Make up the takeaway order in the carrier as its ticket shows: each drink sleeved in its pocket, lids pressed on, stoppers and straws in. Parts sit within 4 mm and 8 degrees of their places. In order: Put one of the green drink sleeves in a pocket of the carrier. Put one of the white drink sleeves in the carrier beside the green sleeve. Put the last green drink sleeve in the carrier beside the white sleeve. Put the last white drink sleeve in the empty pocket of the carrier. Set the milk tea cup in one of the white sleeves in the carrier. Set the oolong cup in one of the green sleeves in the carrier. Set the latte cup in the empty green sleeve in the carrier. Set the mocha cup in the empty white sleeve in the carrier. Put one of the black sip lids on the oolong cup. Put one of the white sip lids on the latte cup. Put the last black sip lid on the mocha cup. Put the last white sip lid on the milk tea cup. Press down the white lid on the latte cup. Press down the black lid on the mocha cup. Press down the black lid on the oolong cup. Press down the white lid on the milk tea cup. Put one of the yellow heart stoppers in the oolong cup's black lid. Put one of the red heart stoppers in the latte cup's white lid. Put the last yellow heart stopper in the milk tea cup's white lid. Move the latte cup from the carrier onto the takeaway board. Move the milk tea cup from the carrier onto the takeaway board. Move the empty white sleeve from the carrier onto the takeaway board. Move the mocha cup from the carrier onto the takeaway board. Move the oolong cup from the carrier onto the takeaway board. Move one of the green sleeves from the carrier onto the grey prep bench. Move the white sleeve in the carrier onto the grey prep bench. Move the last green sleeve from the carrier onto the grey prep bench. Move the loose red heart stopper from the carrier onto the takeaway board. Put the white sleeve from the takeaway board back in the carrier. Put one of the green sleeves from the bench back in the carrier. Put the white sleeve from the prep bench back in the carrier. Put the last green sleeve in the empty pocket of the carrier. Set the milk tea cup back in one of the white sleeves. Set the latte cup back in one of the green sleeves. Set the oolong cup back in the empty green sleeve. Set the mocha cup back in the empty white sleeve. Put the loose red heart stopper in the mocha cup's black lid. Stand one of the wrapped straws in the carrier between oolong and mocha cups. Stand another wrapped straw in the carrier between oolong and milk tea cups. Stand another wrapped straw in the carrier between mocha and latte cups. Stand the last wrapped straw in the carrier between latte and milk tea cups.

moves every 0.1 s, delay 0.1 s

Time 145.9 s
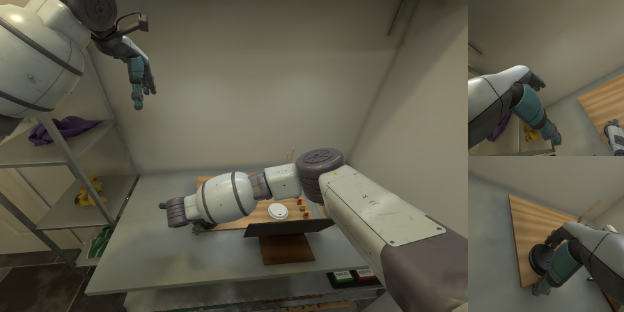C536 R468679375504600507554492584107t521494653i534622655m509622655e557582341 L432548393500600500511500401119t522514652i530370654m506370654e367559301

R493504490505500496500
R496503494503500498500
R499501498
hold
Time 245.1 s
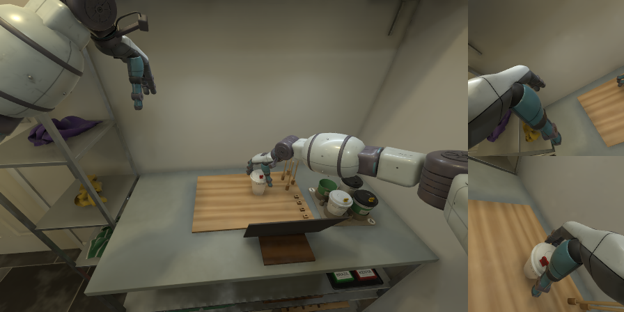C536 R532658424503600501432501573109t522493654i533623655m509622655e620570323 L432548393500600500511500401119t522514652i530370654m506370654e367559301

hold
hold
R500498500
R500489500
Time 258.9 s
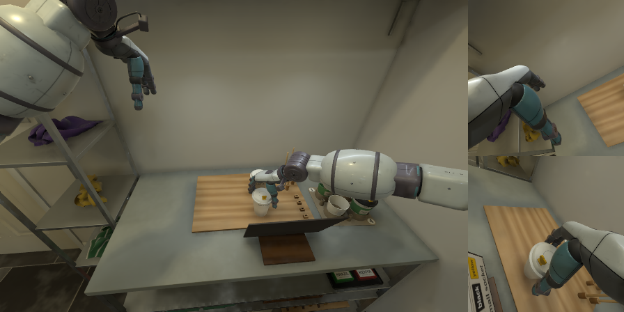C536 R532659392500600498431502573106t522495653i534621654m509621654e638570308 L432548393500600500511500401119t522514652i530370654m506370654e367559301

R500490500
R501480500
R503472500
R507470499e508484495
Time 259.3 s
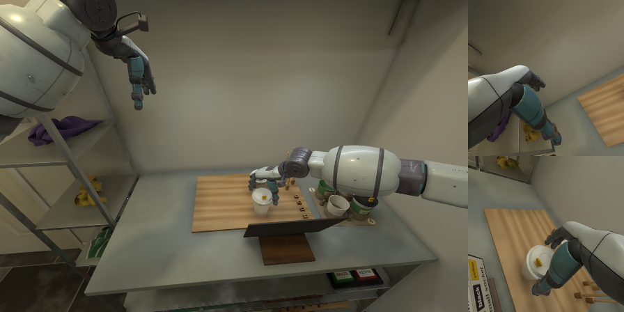C536 R532652392500600498431501573106t521495653i534621654m509621654e639568308 L432548393500600500511500401119t522514652i530370654m506370654e367559301

R520476499
R533484499500499500500
R544495498
R550500499500499500500
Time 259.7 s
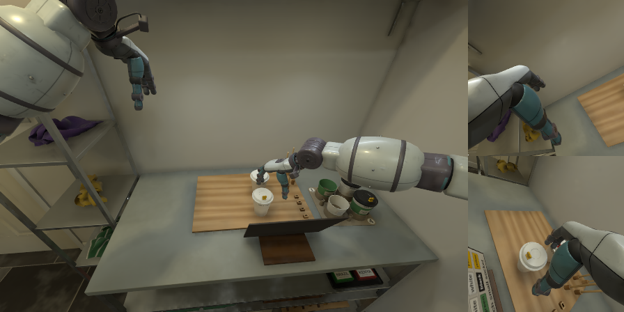C536 R543644392500600498431501572106t521495653i534621654m509621654e645563303 L432548393500600500511500401119t522514652i530370654m506370654e368559301

R552504499500499500500e520493474
R552506499500499500500e518493475
R551507499500499500500
R551508498500499500500
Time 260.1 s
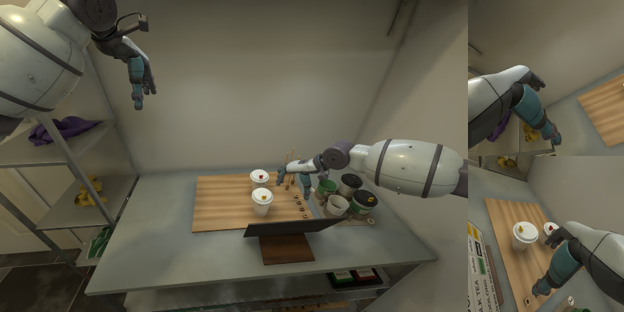C536 R565645391500600499430501571106t521495653i534621654m509621654e653560291 L432548393500600500511500401119t522514652i530370654m506370654e367559301

R552507499500499500500
R552507499500499500500
R552507499500499499500
R552508499501499499500e509496483
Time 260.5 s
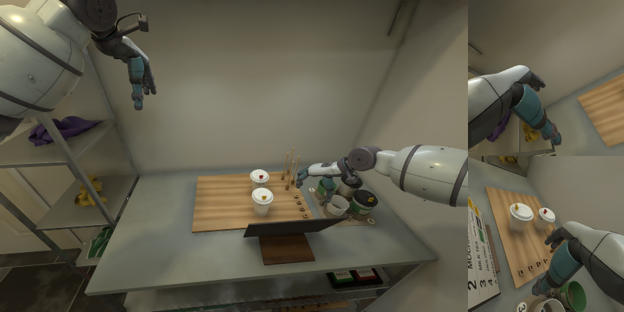C536 R588649391500600499428501570106t521495653i534621654m509621654e659560281 L432548393500600500511500401119t522514652i530370654m506370654e367559301

R551508499
R550508499500499500500
R544510499
R536513499500499499500
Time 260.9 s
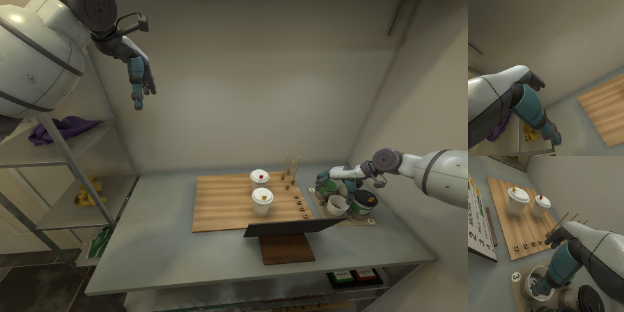C536 R610652390500600500427500569106t521495653i534621654m509621654e663559274 L432548393500600500511500401119t522514652i530370654m506370654e367559301

R522515500
R510513500
R503507500
R501502500
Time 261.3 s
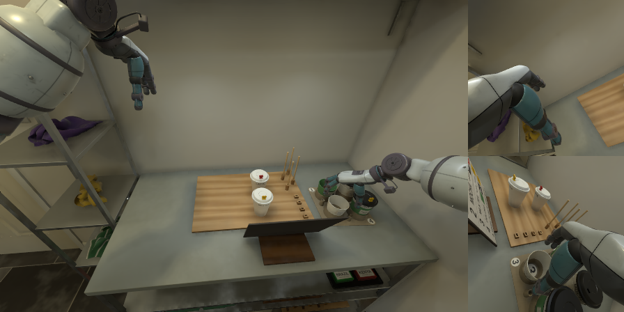C536 R619658390501600500427501568106t521495653i534621654m509621654e663561273 L432548393500600500511500401119t522514652i530370654m506370654e367559301

hold
hold
hold
hold
hold
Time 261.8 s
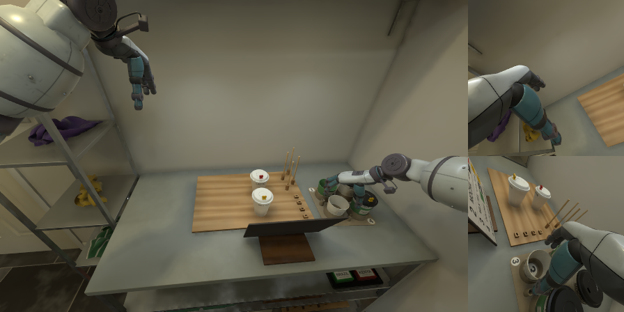C536 R619658390501600500427501568106t521495653i534621654m509621654e663561273 L432548393500600500511500401119t522514652i530370654m506370654e367559301

hold
R499513501t500504500i500495500m500496500
R499524502500500501500t500508500i500491500m500493500
R499524501t500510500i500489500m500490500e496506507
R500515501501500500500t500511500i500494500m500489500
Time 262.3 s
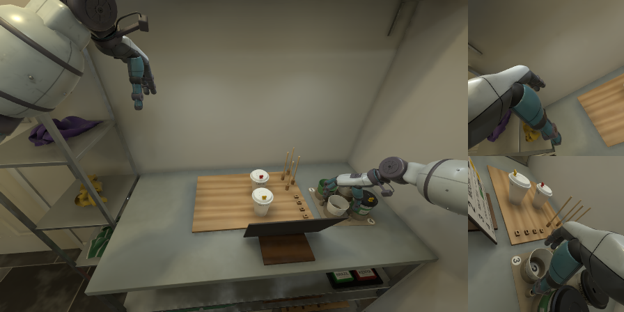C536 R619663390500600500427501568098t522499653i534616654m509618654e662564275 L432548393500600500511500401119t522514652i530370654m506370654e367559301

R500507500t500505500i500494500m500495500
Rt500505500i500496500m500495500
Ri500496500m500499500
R500500500t500501500m500499500
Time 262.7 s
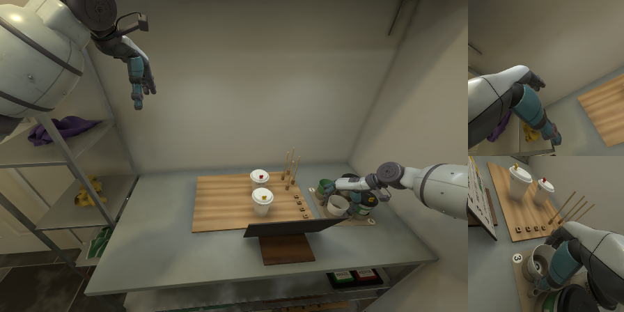C536 R619667390500600501427500568080t522508653i534608654m509608654e661564275 L432548393500600500511500401119t522514652i530370654m506370654e367559301

Rt500501500m500499500
Rt500505500i500497500m500498500
Rt500509500i500495500m500496500
R500498500t500507500i500496500m500497500
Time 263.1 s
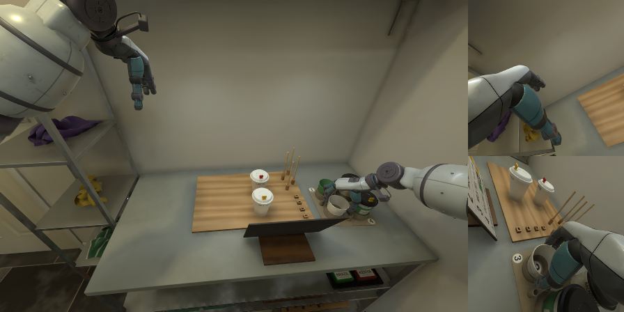C536 R619667390500600501427500568077t522509653i534606654m509607654e661564275 L432548393500600500511500401119t522514652i530370654m506370654e367559301

R498490500t500505500i500495500m500497500
R495483501t500503500i499496500m500498500
R483484505t500502500i499497500
R468491508m500499500
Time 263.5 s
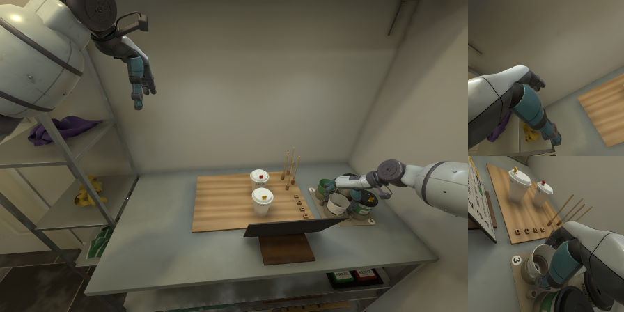C536 R618663390501600501427500568074t521511653i534605654m509605654e662563275 L432548393500600500511500401119t522514652i530370654m506370654e367559301

R455498512499500500500t500502500i500499500
R449502515t500501500m500501500e487503525
R445503515e484503528
R445503515e482504529
